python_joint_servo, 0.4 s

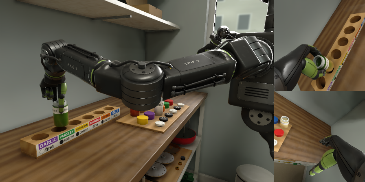R joints 87 78 -60 113 -101 85 -147, 453 -367 256, 0 -1 -100, 100 0 0, 96, tips 15 -12 123, 21 106 124, 4 106 125, -13 107 122, -28 104 102. L joints 55 69 -35 67 85 -70 -24, 531 539 130, 0 0 -100, -97 24 0, 43, tips 15 -17 124, 24 -75 125, 7 -75 125, -10 -42 56, -22 -41 51. Torso joints 422. Base. Camera -132 811 333, 69 -69 -21, -70 -71 2
right.servo_j([1.518, 1.358, -1.051, 1.968, -1.765, 1.475, -2.563])
right.gripper.move(0.096)
right.move_thumb(0.015, -0.012, 0.123)
right.move_index(0.021, 0.106, 0.124)
right.move_middle(0.004, 0.106, 0.125)
right.move_ring(-0.013, 0.107, 0.122)
right.move_little(-0.028, 0.104, 0.102)
left.servo_j([0.953, 1.198, -0.612, 1.175, 1.478, -1.223, -0.425])
left.gripper.move(0.043)
left.move_thumb(0.015, -0.017, 0.124)
left.move_index(0.024, -0.075, 0.125)
left.move_middle(0.007, -0.075, 0.125)
left.move_ring(-0.010, -0.042, 0.056)
left.move_little(-0.022, -0.041, 0.051)
torso.move(0.422)
base.move(0.000, 0.000, 0.000)

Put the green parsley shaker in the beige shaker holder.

left.servo_j([0.963, 1.189, -0.608, 1.134, 1.477, -1.229, -0.452])
left.gripper.move(0.029)
left.move_thumb(0.017, -0.044, 0.118)
left.move_index(0.022, -0.062, 0.123)
left.move_middle(0.006, -0.062, 0.122)
left.move_ring(-0.011, -0.042, 0.056)
left.move_little(-0.021, -0.041, 0.052)
